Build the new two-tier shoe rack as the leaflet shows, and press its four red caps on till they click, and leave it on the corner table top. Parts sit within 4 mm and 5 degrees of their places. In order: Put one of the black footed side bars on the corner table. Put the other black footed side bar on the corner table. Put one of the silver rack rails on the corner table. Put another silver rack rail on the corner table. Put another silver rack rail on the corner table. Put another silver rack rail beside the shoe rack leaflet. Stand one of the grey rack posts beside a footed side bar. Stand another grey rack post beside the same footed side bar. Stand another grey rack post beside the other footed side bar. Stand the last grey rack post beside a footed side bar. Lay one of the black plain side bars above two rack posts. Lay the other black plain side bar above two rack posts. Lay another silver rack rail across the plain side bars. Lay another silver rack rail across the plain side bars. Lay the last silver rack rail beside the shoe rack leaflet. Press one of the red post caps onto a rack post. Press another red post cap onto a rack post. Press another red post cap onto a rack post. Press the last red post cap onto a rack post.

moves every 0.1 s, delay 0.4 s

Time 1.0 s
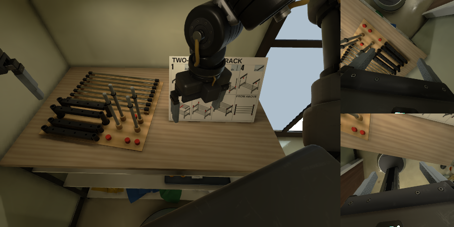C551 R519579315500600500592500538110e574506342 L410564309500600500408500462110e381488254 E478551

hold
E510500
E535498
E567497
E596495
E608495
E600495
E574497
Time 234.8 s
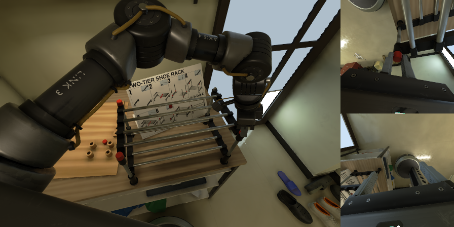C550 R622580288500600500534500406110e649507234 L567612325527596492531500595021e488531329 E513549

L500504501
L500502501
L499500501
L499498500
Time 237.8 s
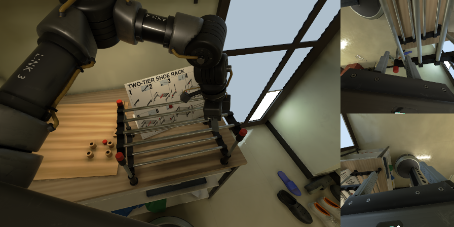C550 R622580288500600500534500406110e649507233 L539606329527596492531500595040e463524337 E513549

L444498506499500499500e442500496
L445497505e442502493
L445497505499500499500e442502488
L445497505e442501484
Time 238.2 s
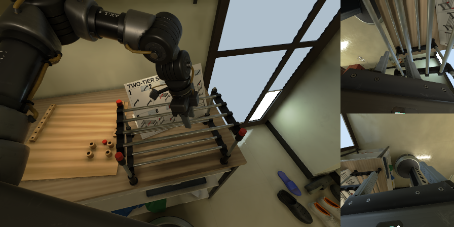C550 R622580288500600500534500406110e649507234 L513605332528595491531500595040e433524340 E513549

L444497505499500499500e444502480
L444498504
L444499504500500499500
L445501503500500499500
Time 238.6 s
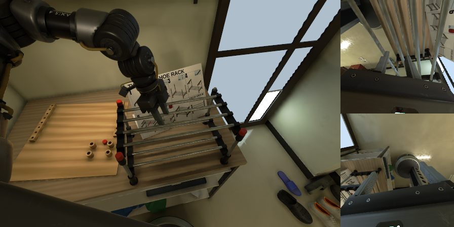C550 R622580288500600500534500406110e649506234 L490604335530595490530500595040e408524335 E513549

L446504503499500499500
L446507504499501499500e459511470
L447513505499500499500
L451521505500500499500
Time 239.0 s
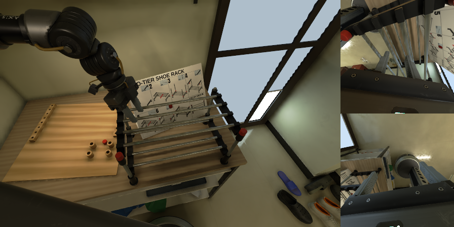C550 R622580288500600500534500406110e649507234 L467604336532594490530500595040e386528325 E513549

L456531506500500499500
L462537508
L468543508499500499500
L473546509
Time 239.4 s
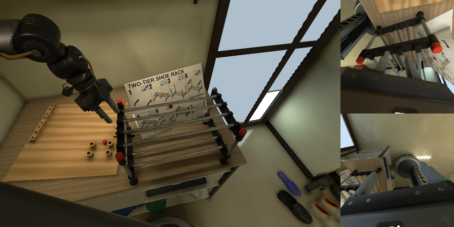C550 R622580288500600500534500406110e649507234 L445609338534593489531500595040e370534312 E513549

L476550510500499499500e497516499
L479550510500500499500
L481550510500500499500
L483551510500500499500
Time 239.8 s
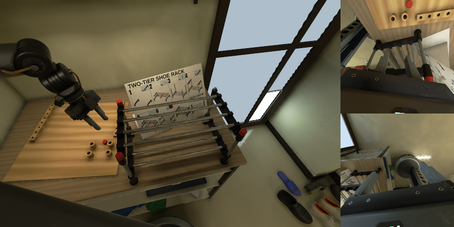C550 R622580288500600500534500406110e649507234 L430627342536592488531501595040e364544308 E513549

L484550510500499499500
L486546510501499499500
L490536508501500499500
L495524505
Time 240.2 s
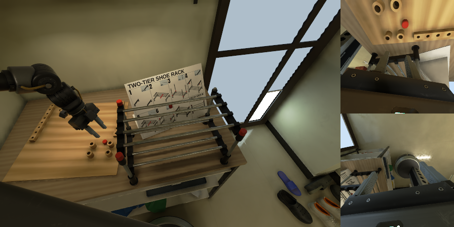C550 R622580288500600500534500406110e649507234 L422648346538592487531501595040e366551310 E513549

L498512503
hold
hold
hold
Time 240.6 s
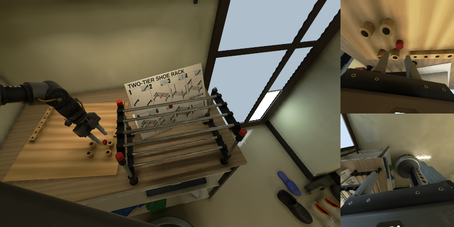C550 R622580288500600500534500406110e649507233 L417664349539591487531500595040e370559314 E513549

hold
L500508500
L500516500
L500518499
L500515500
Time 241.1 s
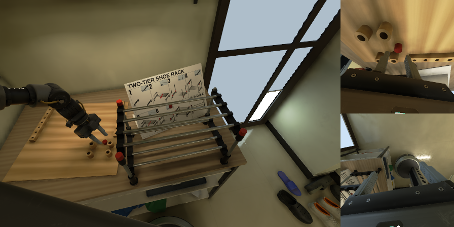C550 R622580288500600500534500406110e649507234 L417665349539591487531500595040e370560314 E513549

L500509500
Le502499502
hold
L500500499500499500460
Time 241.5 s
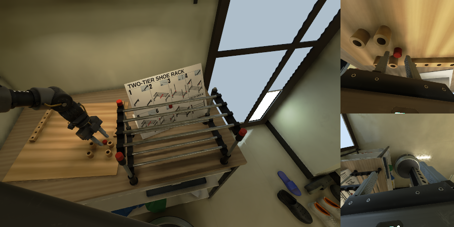C550 R622580288500600500534500406110e649507234 L417671349539591487531500595040e372564315 E513549

L500500500
L500500500500500500500
hold
hold
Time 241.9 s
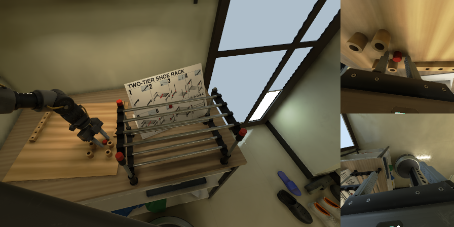C550 R622580288500600500534500406110e649507234 L417672349539591487531500595040e372563316 E513549

hold
L500494500
L500486500
L501470500500499500500
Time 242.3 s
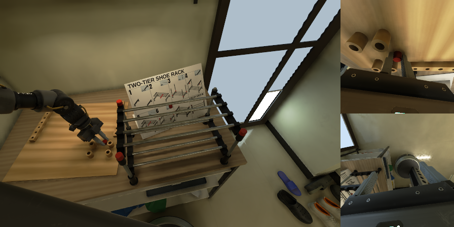C550 R622580288500600500534500406110e649507234 L417672349539591487531500595021e373564316 E513549

L503456500500498500500
L506447500500497500500
L510444500499497500500e489475490
L513444500499497500500e492474492
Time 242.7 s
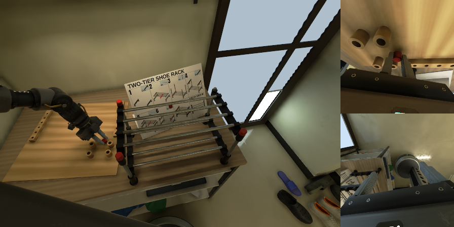C550 R622580288500600500534500406110e649506233 L417666349539591488530500595021e370560314 E513549

L517444501499497500500
L521446501499497500500
L524447501499497500500
L528449500499497500500
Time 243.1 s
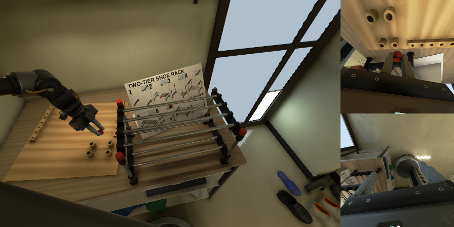C550 R622580288500600500534500406110e649506234 L421643350539591490526499597021e365550309 E513549

L532450501500497500500
L537455502500497500500e513478512
L542460505499497499500e519477517
L547471509499497499500e527480523
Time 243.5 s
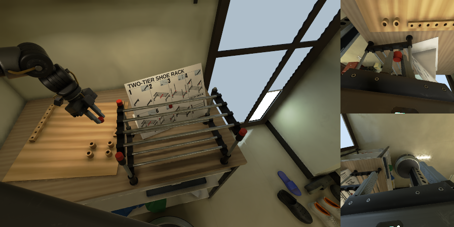C550 R622580288500600500534500406110e649506234 L431621350540591492521500598021e365542309 E513549

L552481512500497500500
L555489515500497500500
L556495517500496500500
L555499518500496499500
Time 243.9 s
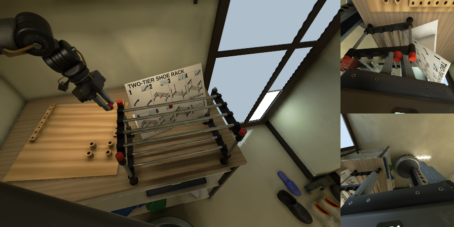C550 R622580288500600500534500406110e649506234 L448604352540591493516500599021e374533316 E513549

L555500519501497499500
L555501519501497500500e549496524
L556501518501496500500e551495521
L556502518501496500500
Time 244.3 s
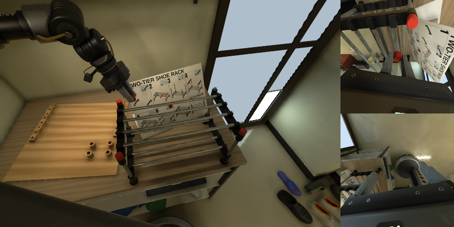C550 R622580288500600500534500406110e649506234 L471601358540591495511501599021e391529328 E513549

L555502518500497499500
L555502518500497499500
L555502518501496500500
L555502518501496500500
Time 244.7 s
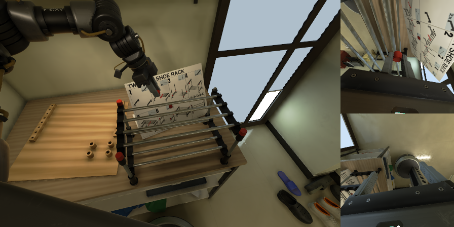C550 R622580288500600500534500406110e649506234 L494602366540591497507500600021e412528338 E513549

L556503518501497500500
L555503518501497500500
L554503517501496500500e566505492
L553505517e571506485
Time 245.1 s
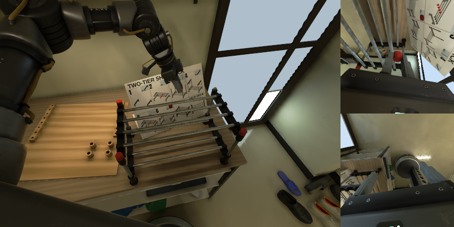C550 R622580288500600500534500406110e649506234 L518603374541591498502501600021e437530342 E513549

L551506517501498500500
L539505513501498500500
L526504508
L511503505
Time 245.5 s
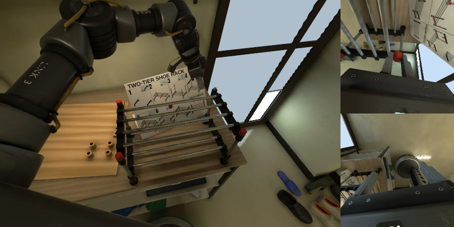C550 R622580288500600500534500406110e649507234 L538604380541591500498501600021e457532340 E513549

hold
L498499502
hold
hold
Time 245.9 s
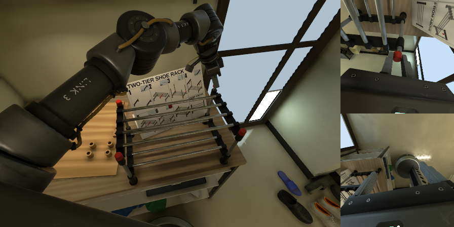C550 R621580288500600500534500406110e648506234 L553607384540592501496501600021e485538331 E513549

L501501500
L500503501
L499505501
L498505501
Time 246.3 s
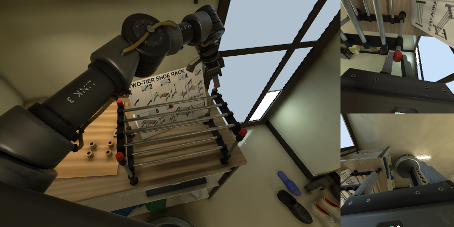C550 R622580288500600500534500406110e649507234 L553606385541591501496500600021e486539331 E513549

L499505500
L500506500
L500506500
L500505500
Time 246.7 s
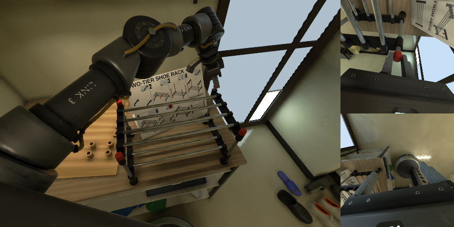C550 R622580288500600500534500406110e649507234 L553608385541591501496500600021e486540331 E513549

L500505500
L499505500
L499505500
L500505500
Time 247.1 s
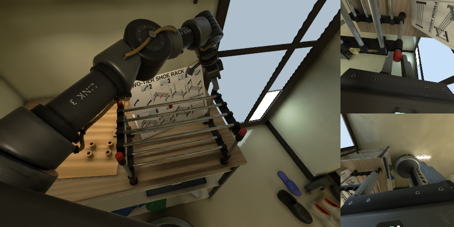C550 R622580288500600500534500406110e649507234 L553610385541591501496500600021e486541331 E513549

L500505499
L500507499
L500509500
hold
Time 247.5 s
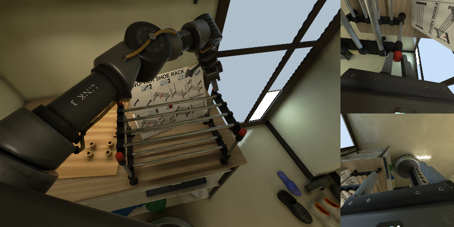C550 R622580288500600500534500406110e649507234 L553612385541591501496500600021e486542331 E513549

hold
L500506500
L500504500
L500502500
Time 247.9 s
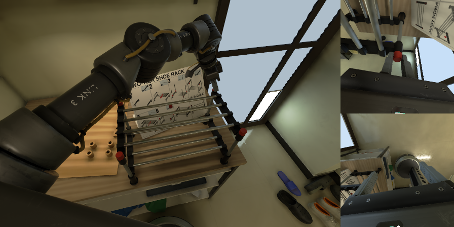C549 R622580288500600500534500406110e649507234 L553612385541591502496500600021e486543332 E513549

L500500500
L500498500
L500497500
hold
hold
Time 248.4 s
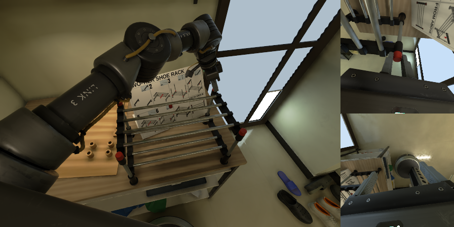C550 R622580288500600500534500406110e649507234 L553612385541591501496500600021e486542331 E513549

hold
hold
hold
L499500501
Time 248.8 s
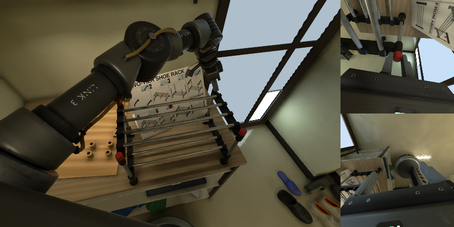C550 R622580288500600500534500406110e649506234 L553612385541591501496500600021e486542331 E513549

L499500502
L499501503
L499501503
hold
hold
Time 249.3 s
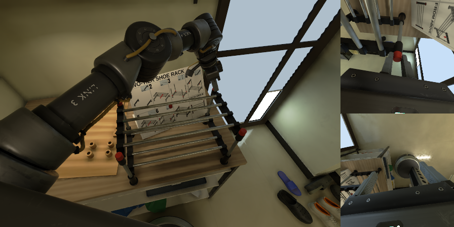C550 R622580288500600500534500406110e649507234 L553612385541591501496501600021e487542331 E513549

hold
L500500499
L501499497501500500519
hold
hold
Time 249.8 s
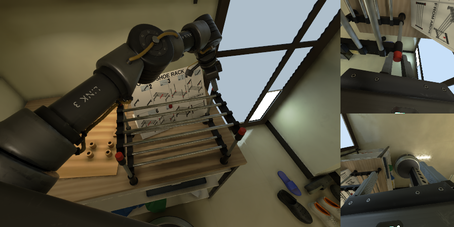C550 R622580288500600500534500406110e649507234 L553612386541591501496501600021e487543330 E513549

L499500500
hold
hold
L500492500
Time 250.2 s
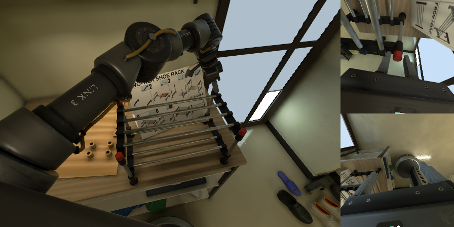C550 R622580288500600500534500406110e649507234 L553612385541591501496500600040e486542331 E513549

L499482500
L498467499
L493458496
L478463490
L462474484
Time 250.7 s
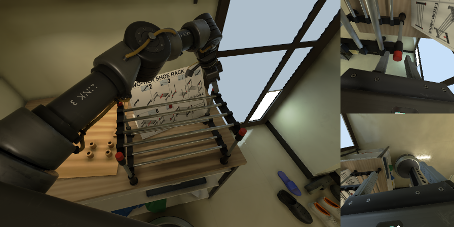C550 R622580288500600500534500406110e649507233 L553610385541591502496500600040e486540331 E513549

L451483481e423479522
L447489480
L449493479
L456494480
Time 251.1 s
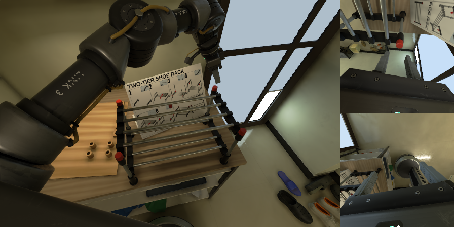C550 R621580288500600500534500406110e648507234 L549597383541591502496500600040e478531333 E513549

L467496484
L478498489
L489500495
hold
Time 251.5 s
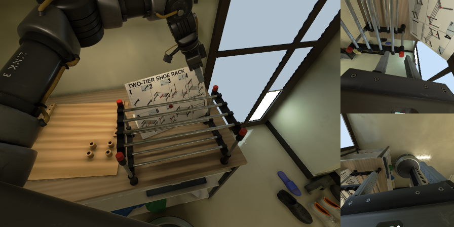C550 R622580288500600500534500406110e649506233 L527590374541591502496499600040e443524340 E513549

L500500500
hold
hold
hold
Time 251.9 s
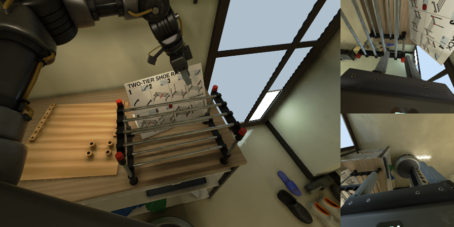C550 R622580288500600500534500406110e649506234 L519589370541591502496500600040e435524340 E513549

L499500500
hold
hold
hold
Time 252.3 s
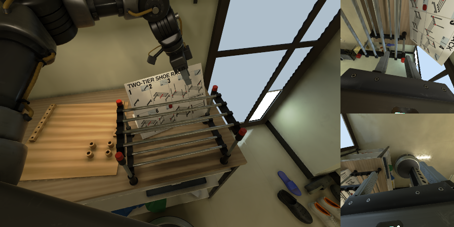C550 R622580288500600500534500406110e649506234 L519589370541591501496500600040e435524340 E513549

hold
hold
hold
hold
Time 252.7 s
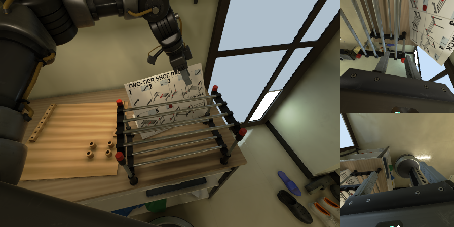C550 R622580288500600500534500406110e649506234 L519589370541591501496500600040e435524340 E513549

hold
hold
hold
hold
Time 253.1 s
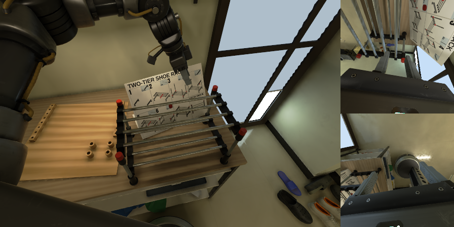C550 R622580288500600500534500406110e649506234 L519589370541591501496500600040e435524340 E513549

done
